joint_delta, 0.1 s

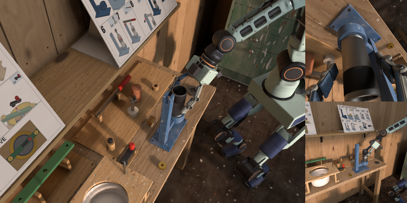R joints 36 3 24 120 20 22 -31, 551 -76 143, 59 2 -81, -4 100 0, 88. Torso joints 190. Base. Camera 1025 488 999, -35 -54 -77, -87 49 5

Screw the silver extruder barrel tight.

R493502497489475516527500 B500500500
